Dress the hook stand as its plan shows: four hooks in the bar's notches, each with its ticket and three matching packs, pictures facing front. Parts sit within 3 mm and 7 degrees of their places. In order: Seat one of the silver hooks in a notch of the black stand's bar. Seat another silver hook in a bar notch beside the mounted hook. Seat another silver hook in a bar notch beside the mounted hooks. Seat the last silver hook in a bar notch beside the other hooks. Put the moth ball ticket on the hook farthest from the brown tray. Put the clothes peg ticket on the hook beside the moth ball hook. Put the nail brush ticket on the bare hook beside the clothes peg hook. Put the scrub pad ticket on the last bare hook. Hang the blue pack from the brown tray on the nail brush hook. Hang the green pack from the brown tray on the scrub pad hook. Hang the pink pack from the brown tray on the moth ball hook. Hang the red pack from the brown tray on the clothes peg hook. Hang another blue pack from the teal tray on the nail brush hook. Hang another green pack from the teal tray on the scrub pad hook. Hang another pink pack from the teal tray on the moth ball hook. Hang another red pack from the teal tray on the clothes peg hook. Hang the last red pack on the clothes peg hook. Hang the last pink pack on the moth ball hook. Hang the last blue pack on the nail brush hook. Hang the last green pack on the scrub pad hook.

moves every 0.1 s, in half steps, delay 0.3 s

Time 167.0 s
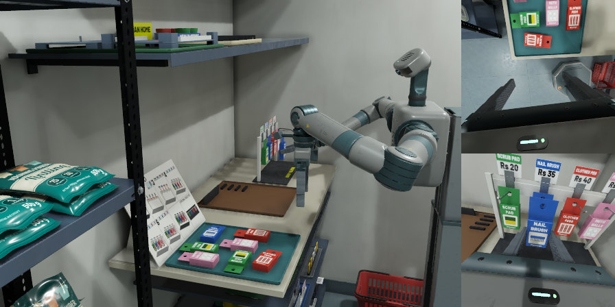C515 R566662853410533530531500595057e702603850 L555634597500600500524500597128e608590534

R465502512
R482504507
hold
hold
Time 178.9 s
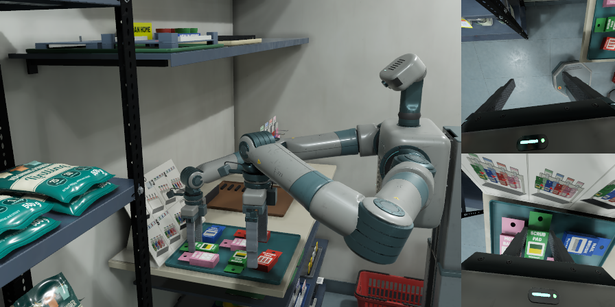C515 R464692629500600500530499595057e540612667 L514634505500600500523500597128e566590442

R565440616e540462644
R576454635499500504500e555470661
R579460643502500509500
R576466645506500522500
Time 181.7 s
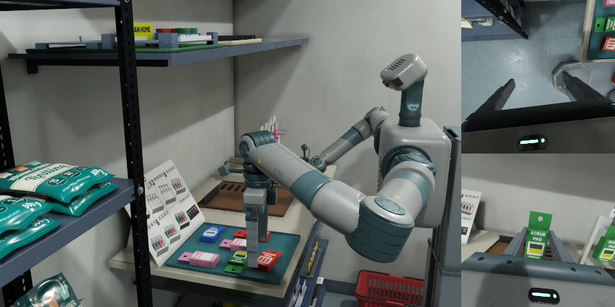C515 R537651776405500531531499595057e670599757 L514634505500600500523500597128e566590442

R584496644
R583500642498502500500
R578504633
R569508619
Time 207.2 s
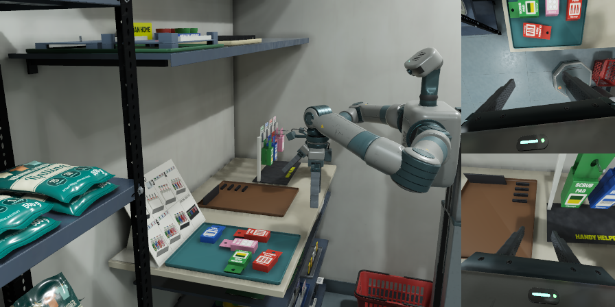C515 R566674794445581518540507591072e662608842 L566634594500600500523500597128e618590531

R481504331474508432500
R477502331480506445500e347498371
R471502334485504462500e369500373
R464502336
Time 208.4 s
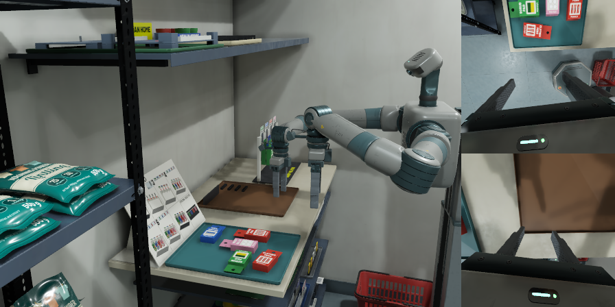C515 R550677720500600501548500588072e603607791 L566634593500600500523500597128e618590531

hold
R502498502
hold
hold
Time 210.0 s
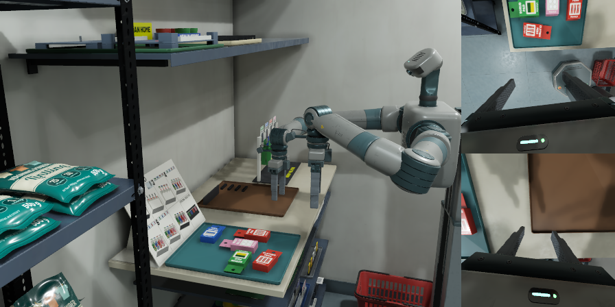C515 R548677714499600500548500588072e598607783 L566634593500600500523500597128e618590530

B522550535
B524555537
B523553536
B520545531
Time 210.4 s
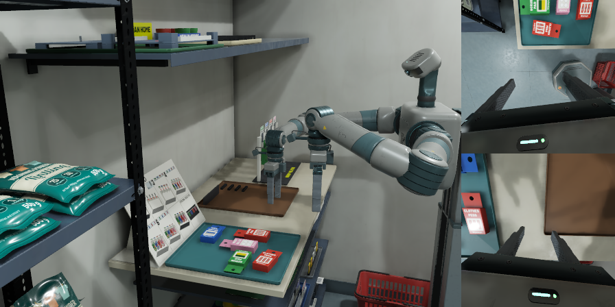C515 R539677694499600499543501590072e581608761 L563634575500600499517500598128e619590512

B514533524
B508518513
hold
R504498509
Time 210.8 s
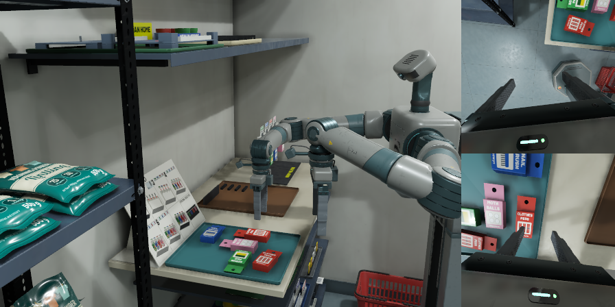C515 R524677658500600501533500594072e562607734 L560635542500600501508499600128e622590488

hold
hold
hold
hold
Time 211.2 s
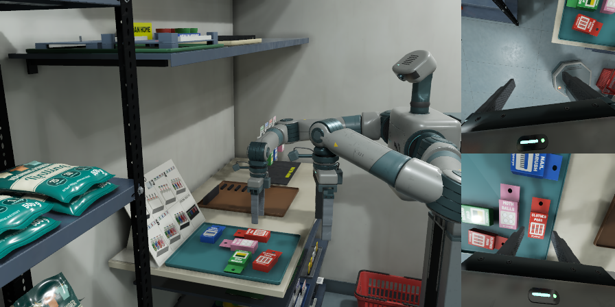C515 R523677656499600500532500595072e561607732 L561633540500600500506500600128e623590487

hold
hold
hold
hold
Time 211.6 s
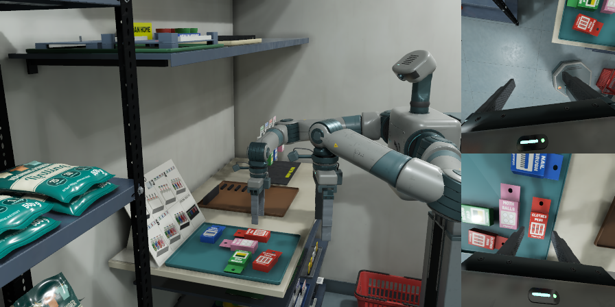C515 R523677654499600500532500595072e561608731 L560634538500600500506500600128e623590486

hold
hold
hold
R502510500
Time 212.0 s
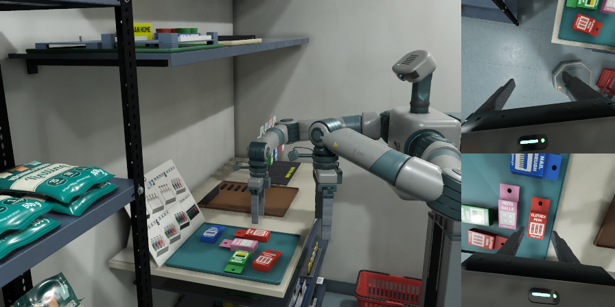C515 R523677655499600500532500595072e561607732 L561634539500600500506500600128e623590487

R500520500
R498528498
R499526496500502500500
R501518496
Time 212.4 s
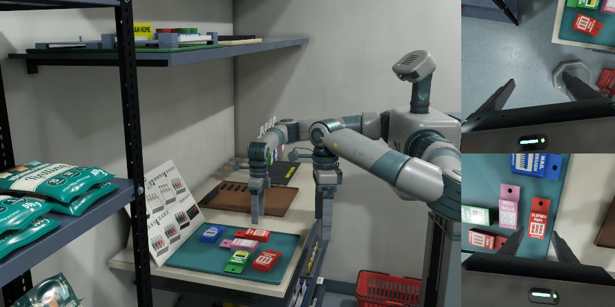C515 R523677655499600500532500595072e561608732 L561634539500600500506500600128e623590487

hold
hold
R502498502
hold
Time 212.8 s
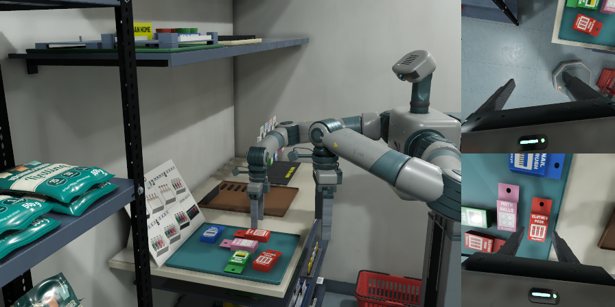C515 R522682654500600500533500594072e561611730 L560634539500600500506500600128e623590487

R502498502
R502510502
R502530502
R503548505
R501554504
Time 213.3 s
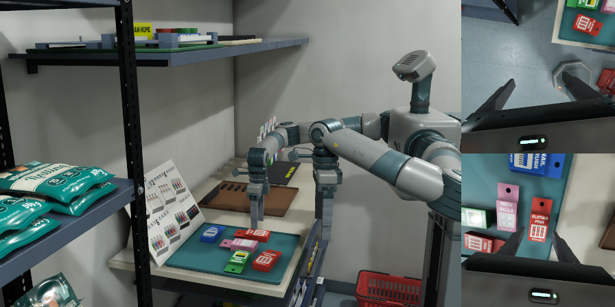C515 R522682654500600500533500594072e561611730 L561634539500600500506500600128e623590487

R502550502
R502546500
R504534501
R504520503
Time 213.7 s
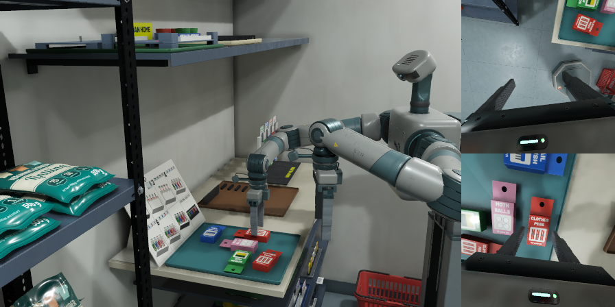C515 R522691654500600500533500594072e561616730 L560634539500600500506500600128e623590487

hold
R502500502
R502498502500500500497
hold
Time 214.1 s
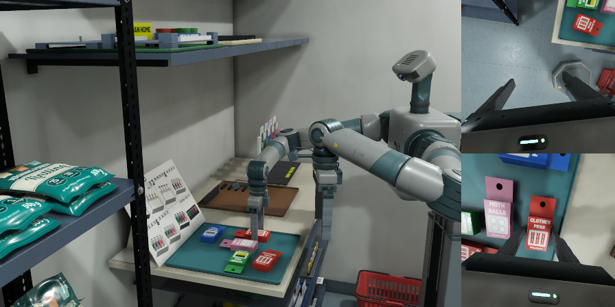C515 R522695654500600500533500594072e562618729 L560634539500600500506500600128e623590487

R502498500500500500497
hold
R502498500500500500497
hold
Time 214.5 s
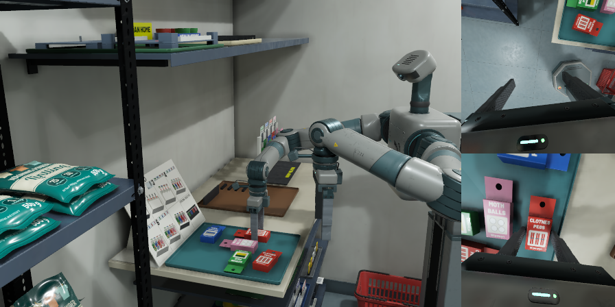C515 R522695654500600500533500594066e562618729 L561634539500600500506500600128e623590487

R502498502500500500497
hold
R502498502500500502497
hold
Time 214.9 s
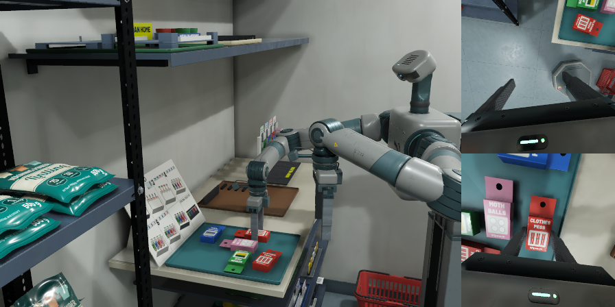C515 R522695654500600500533500594060e562618729 L561634539500600500506500600128e623590487

R504498503498500500497
hold
hold
R502498500
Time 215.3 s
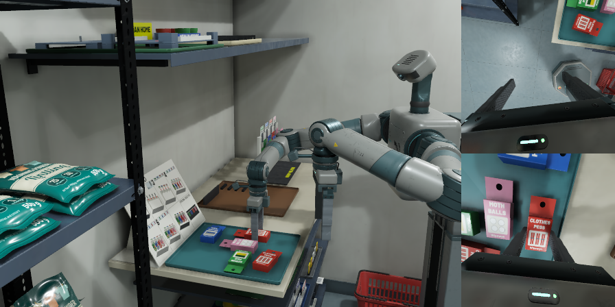C515 R522695654499600500533500594057e562618729 L561634539500600500506500600128e623590487

hold
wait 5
R504472501
R505448505
R512432531e500458533
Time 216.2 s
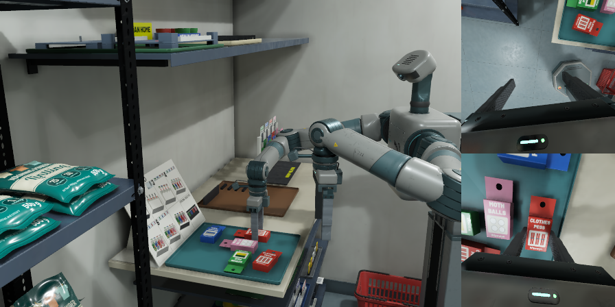C515 R522695654500600500533500594057e562618730 L561634539500600500506500600128e623590487

R522436565
R533448606
R542458634
R546468653
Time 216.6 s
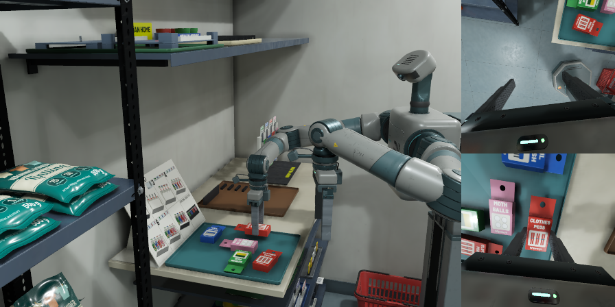C515 R523688656500600500533500594057e562615731 L560634539500600500506500600128e623590487

R549474660
R549478660e572482636
R549482660502500500500e581482631
R548484662503500507500e591480629
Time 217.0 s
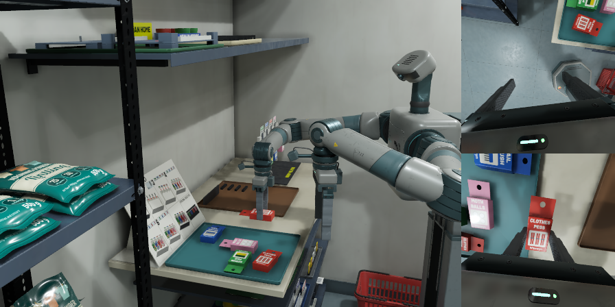C515 R529681677499600499533501594057e567611750 L560634539500600500506500600128e623590487

R546486664507500516500
R542486665511498529500
R538484666516500542500
R534482665518500552500
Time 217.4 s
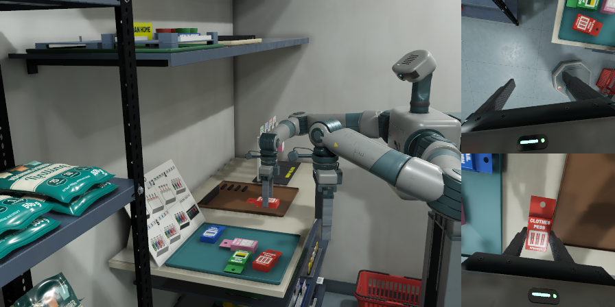C515 R536679702497600500533501594057e580608773 L560634539500600500506500600128e623590486

R534482665521500559500
R534480665521500561500
R534480665523500563500
R534476665523500563500
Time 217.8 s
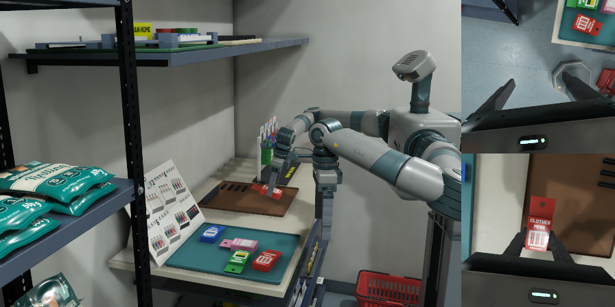C515 R542676729474596508533501595057e601606793 L561634539500600500506500600128e623590486

R536476666523500563500
R536474666523500563500
R536472662523500563500
R538472654521498561500
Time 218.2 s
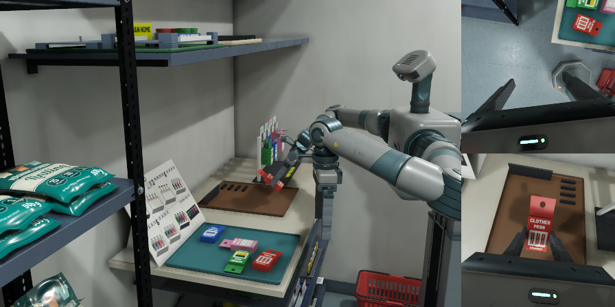C515 R548673759439577520533501595057e640606812 L561634539500600500506500600128e623590487

R537474646522498557500
R537476637520498555500
R535476635520498553500e578478495 Le498500500
R537476635518500552500
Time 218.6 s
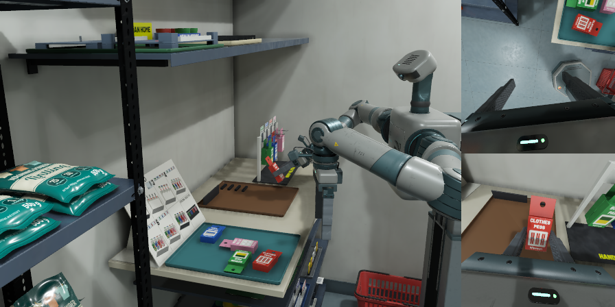C515 R553669785418550528532501595057e668600815 L561634539500600500506500600128e623590487

R542474642518500552500
R547476647517498550500
R548478652514498541500
R548482652511498529500
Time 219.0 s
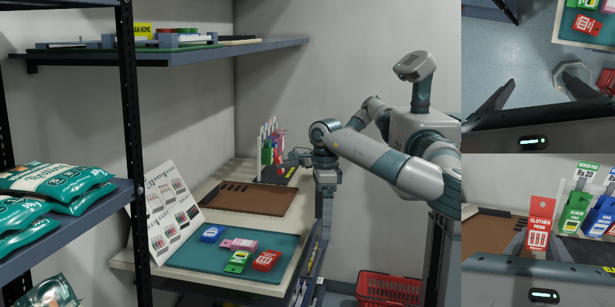C515 R558666804408524531532500595057e678597814 L561634539500600500506500600128e623590487

R548484654
R550488656503500507500e523492496
R551488658e521496498
R550490656
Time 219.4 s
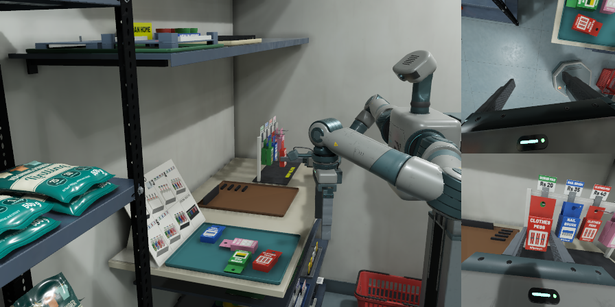C515 R566663832405501531531500595057e682596813 L560634540500600500506500600128e623590487

R546490651
R543494638
R535494613
R527494583
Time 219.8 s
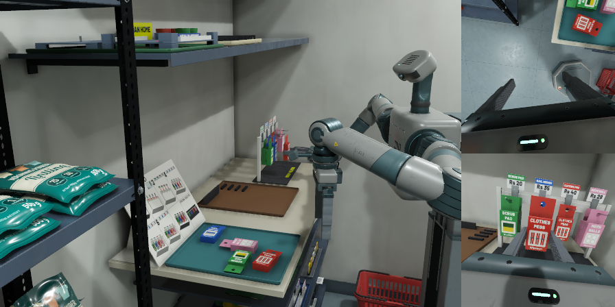C515 R574662858405500531531500595057e684595813 L561634540500600500506500600128e623590487

R517494548
hold
hold
hold
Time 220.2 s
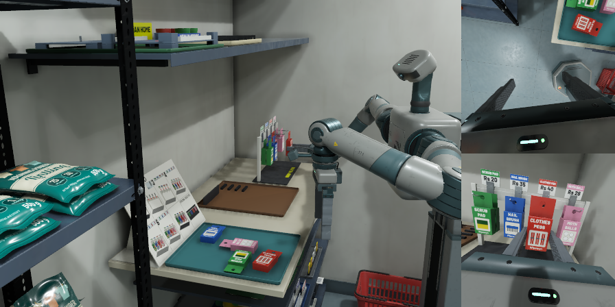C515 R578662873405500531531500595057e682596814 L560634540500600500506500600128e623590487

hold
hold
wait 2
R501496496
hold
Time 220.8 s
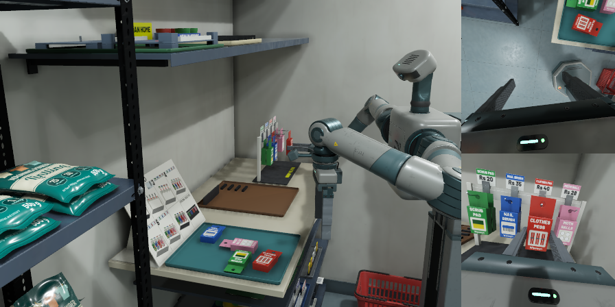C515 R579662874405500531531500595057e681596814 L561634540500600500506500600128e623590487

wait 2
R487498504500500502500
R472500509502500502500
R459500513
R455500514
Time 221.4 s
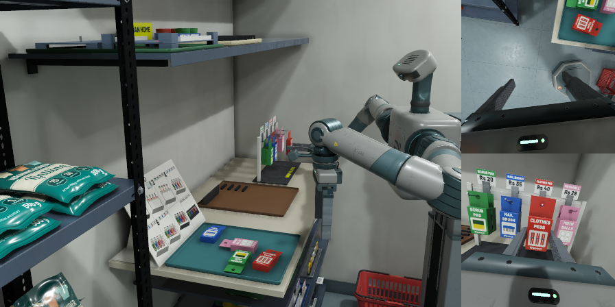C515 R579661874405500532532500595057e681596814 L561634540500600500506500600128e623590487

R455502514
R455502514
R454504516
R455502514
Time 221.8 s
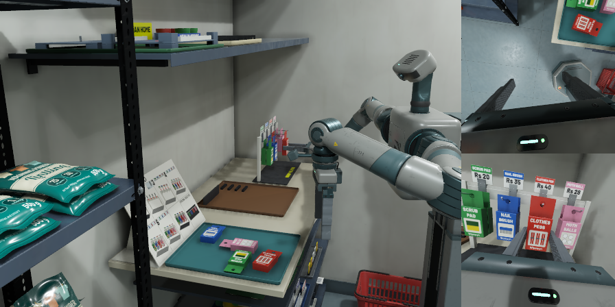C515 R572662876405499531531500595057e677599814 L560634540500600500506500600128e623590487

R466502510
R481502504
hold
hold
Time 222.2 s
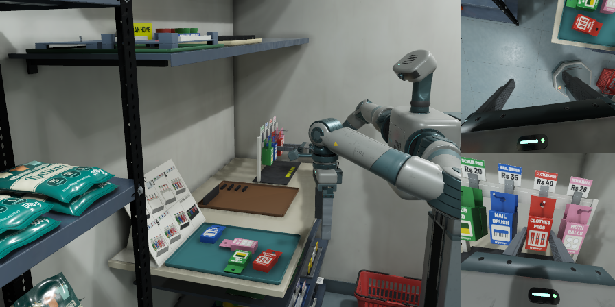C515 R564663879405499531531500595057e669603815 L560634540500600500506500600128e623590487

hold
R502498498
hold
R502498500500500502500
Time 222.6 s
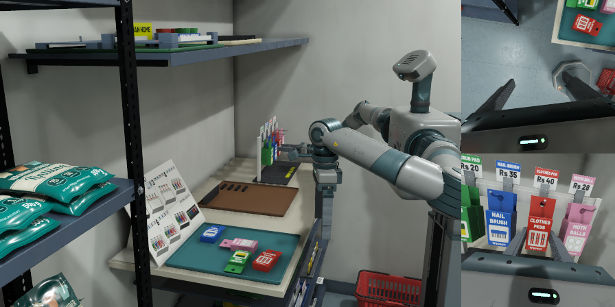C515 R563663879405499532532500595057e668603815 L561634540500600500506500600128e623590487

hold
R502496498
hold
hold
hold
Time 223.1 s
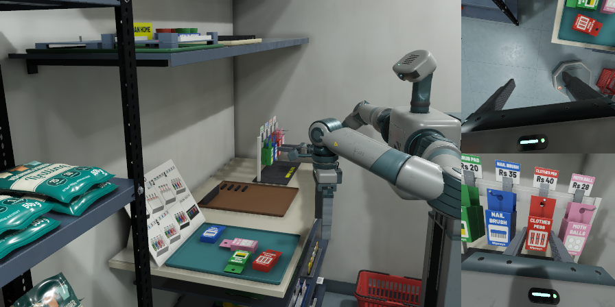C515 R563664880405498532532500595057e667604815 L561634540500600500506500600128e623590487

hold
hold
R500496498
hold
hold
R500496498500502498515
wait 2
R502496498500500500500
hold
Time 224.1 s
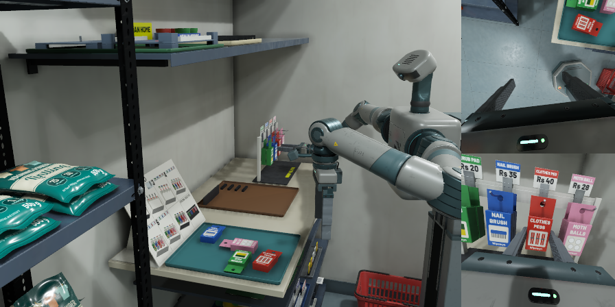C515 R563664879405498532532500595059e668604815 L561634540500600500506500600128e623590487

hold
R502498498
hold
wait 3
R502498498
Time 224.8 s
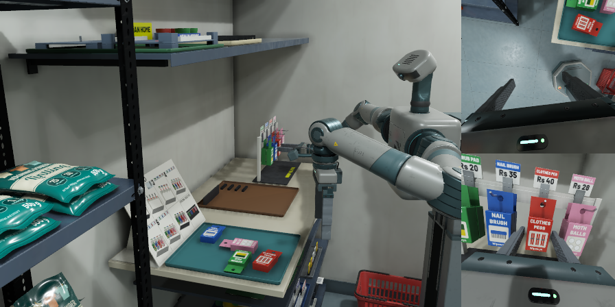C515 R563663879405499532532500595072e668603815 L561634540500600500506500600128e623590487

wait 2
R526498491
R552498482
R577498472
R583496461
R568498432e564468496
R545500401e562472494
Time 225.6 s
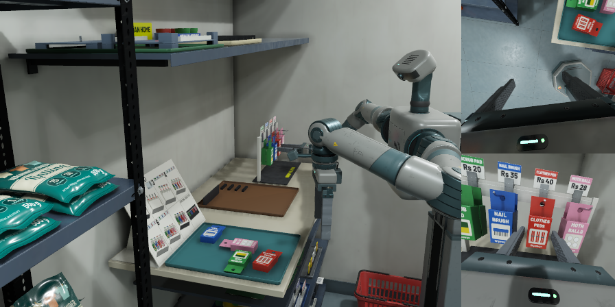C515 R567664878405499532532500595072e670602815 L560634540500600500506500600128e623590487

R513502368e550482493
R487502347
R466502335
R457504333
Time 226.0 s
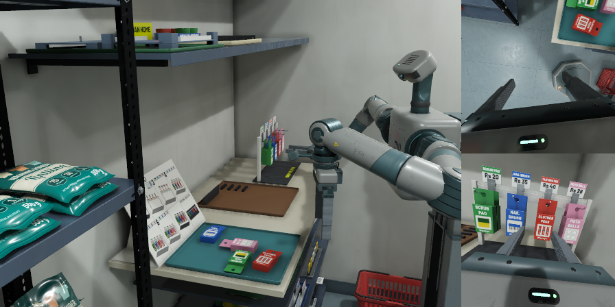C515 R577664867405499533533500595072e680597814 L561634540500600500506500600128e623590487

R450504334
R446504335
R446504337498498500500
R443506338492498498500
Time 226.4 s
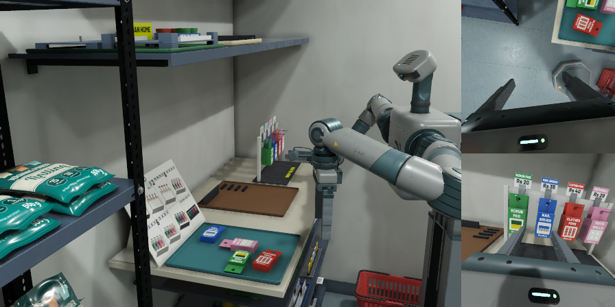C515 R571665838406499533533500594072e683596813 L561634539500600500506500600128e623590487

R443508338481500492500
R443512338466500485500
R446514337451502478500
R448518335438506474500
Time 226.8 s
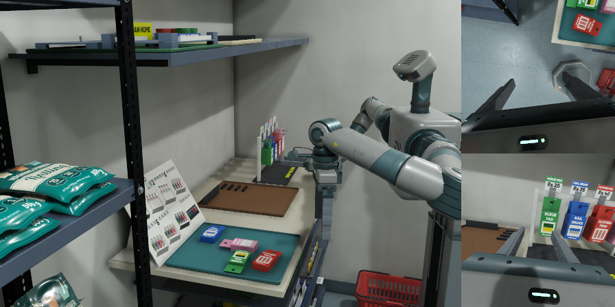C515 R563666815406500533533502594072e677599814 L561634540500600500506500600128e623590487

R452520334430510470500
R457520333427514466500e384528490
R461520332427520466500
R466520328429524464500
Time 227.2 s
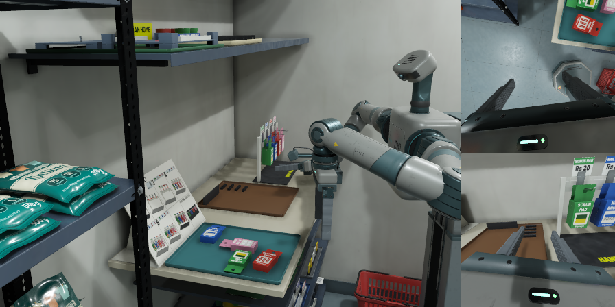C515 R553669786408523533538527588072e663605815 L561634539500600500506500600128e623590487

R468522327432528463500
R472520328434532461500e306514439
R476518328436538461500
R478518329440542460500
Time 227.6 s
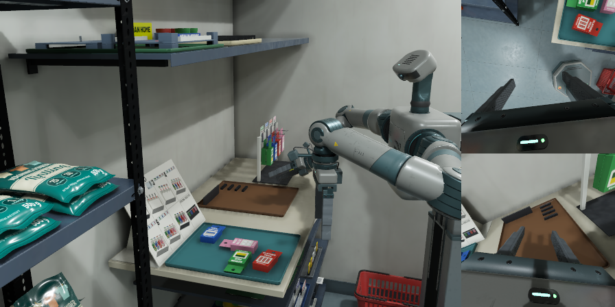C515 R547672763417549529553548570072e646608813 L561634539500600500506500600128e623590487

R480518329445546459500
R482516328447548457500e335512385
R484514326449550456500e350510378
R486512326453552456500
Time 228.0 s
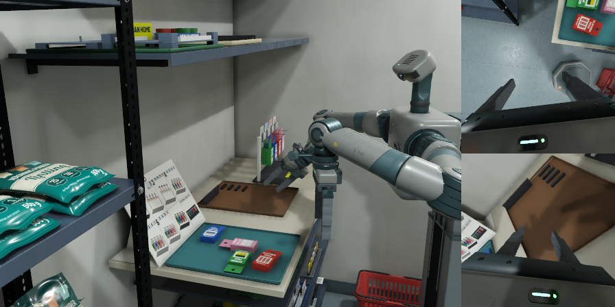C515 R542675735436573522575554538072e615611802 L560634539500600500506500600128e623590487

R488510327458556455500
R488508327462556454500
R490508327466556455500
R490506327472554456500
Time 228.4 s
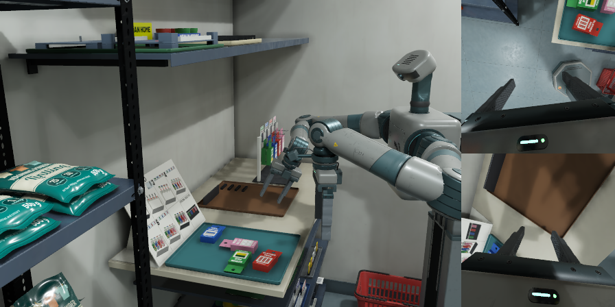C515 R538678707461591514592539500072e590613783 L560634539500600500506500600128e623590487

R488506327479546463500
R486506328485536471500e434516343
R484504330491522482500e445512341
R481504331e455504341
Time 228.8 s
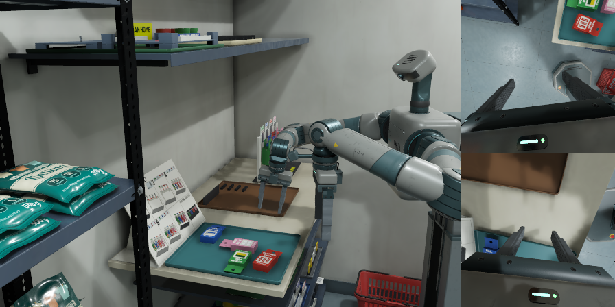C515 R536680676492600504592509463072e570619753 L560634539500600500506500600128e623590487

R479504333e464502336
R479504333e475498334
R479504333e484494330
R479504335e494490328
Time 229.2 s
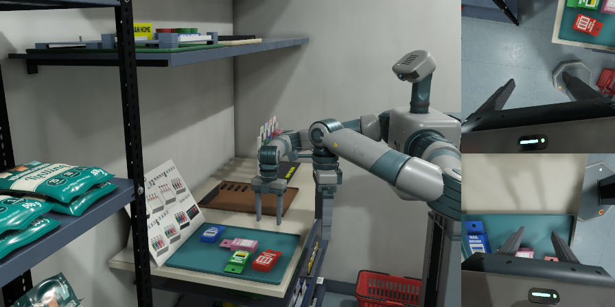C515 R533681652501600501589500454072e563621734 L560634539500600500506500600128e623590487

R479504341e504488328
R481504352e515486338
R485502375
R488502404
